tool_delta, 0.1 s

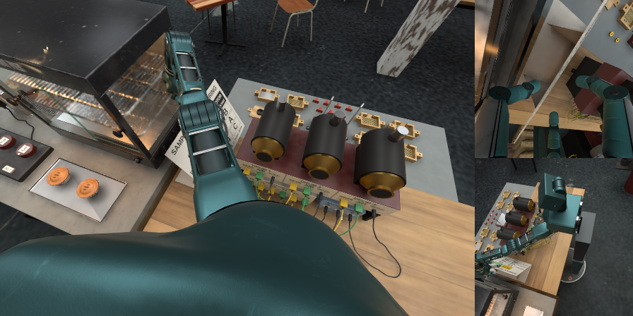R -173 561 546, 23 97 -9, 90 -25 -35, 73, tips 0 -34 152, 43 25 152, -43 25 153. Base. Head 19 60. Camera 852, 0 87 50, 100 0 0

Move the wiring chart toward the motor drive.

R499500523500500500501t500500500i500500500m500500499 B500500500
